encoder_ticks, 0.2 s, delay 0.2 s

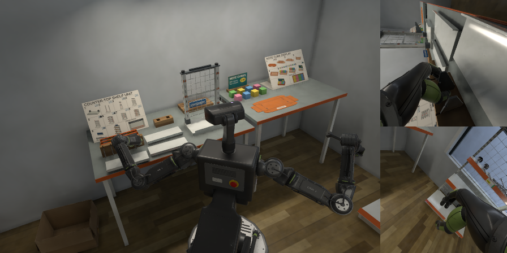R joints 143 113 -97 114 67 -99 21, 289 -580 868, 7 -5 -100, 86 -50 8, 42, tips 15 18 124, 24 75 125, 6 75 125, -10 40 66, -21 39 59. L joints 128 135 -86 92 104 -82 -104, 179 687 792, 51 50 -70, -71 71 0, 22, tips 15 -28 124, 24 -66 126, 6 -66 125, -10 -40 66, -21 -39 60. Torso joints 169. Base. Camera -976 -238 1798, 78 34 -53, 36 -93 -7
3675,3335,944,3348,2815,921,2291,42,15,18,124,24,75,125,6,75,125,-10,40,66,-21,39,59,3504,3586,1073,3097,3226,1113,866,22,15,-28,124,24,-66,126,6,-66,125,-10,-40,66,-21,-39,60,169,0,0,2048

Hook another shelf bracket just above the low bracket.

3675,3335,944,3348,2815,921,2291,42,15,18,124,24,75,125,6,76,125,-10,40,66,-21,40,59,3503,3586,1075,3096,3226,1111,866,8,15,-36,124,24,-55,126,6,-57,125,-10,-41,66,-21,-39,59,169,0,0,2048
